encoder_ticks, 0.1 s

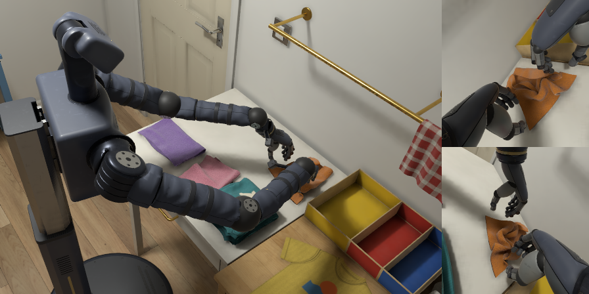R joints 65 28 -74 56 84 -43 -30, 701 -164 879, 9 -3 -100, 67 74 4, 30, tips 15 25 124, 21 70 125, 4 71 125, -12 70 122, -28 72 109. L joints 56 -3 -48 46 22 -57 26, 707 -16 873, 0 0 -100, -97 24 0, 37, tips 15 -21 124, 21 -73 125, 4 -73 125, -13 -74 122, -27 -76 109. Torso joints 752. Base. Camera -91 -1002 2095, 35 63 -69, 90 -44 6
2783,2370,1207,2686,3003,1560,1705,30,15,25,124,21,70,125,4,71,125,-12,70,122,-28,72,109,2680,2013,1498,2574,2294,1396,2339,37,15,-21,124,21,-73,125,4,-73,125,-13,-74,122,-27,-76,109,752,0,0,2048

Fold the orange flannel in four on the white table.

2757,2366,1215,2679,3014,1598,1621,23,15,27,124,21,69,125,4,70,125,-12,70,122,-28,72,109,2705,1999,1442,2503,2328,1448,2365,37,15,-20,124,21,-73,126,4,-73,125,-12,-73,122,-27,-75,109,752,0,0,2048
